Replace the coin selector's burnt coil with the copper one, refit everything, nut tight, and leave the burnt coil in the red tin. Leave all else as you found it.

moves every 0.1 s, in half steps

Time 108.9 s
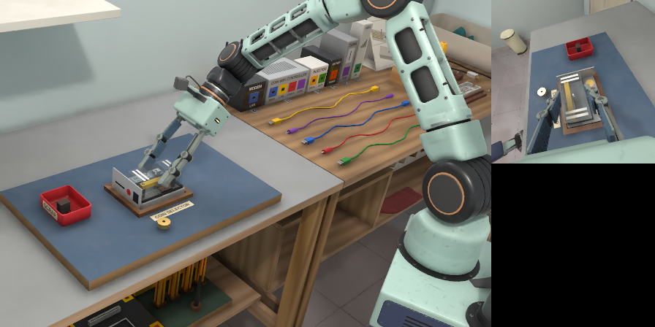C530 R483666518451573452429499570052e577560519

R500512500
R500512500
R499512498
hold
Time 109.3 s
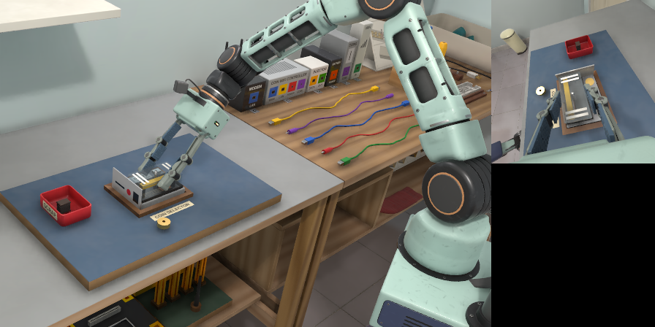C530 R483668518451573452429499571052e577561520

hold
R499504498499500498510
hold
R499504498500500500500
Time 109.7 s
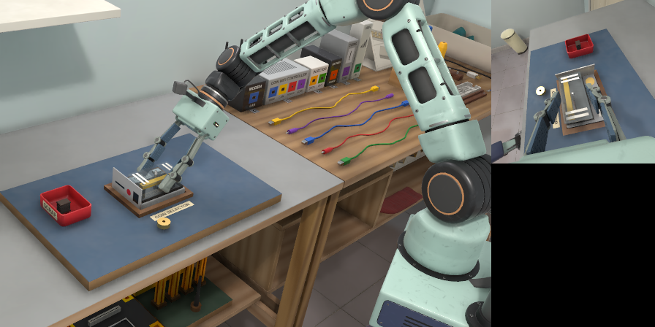C530 R483668518452573451429500571060e577561520

hold
R501494502
R500482500
R500470500
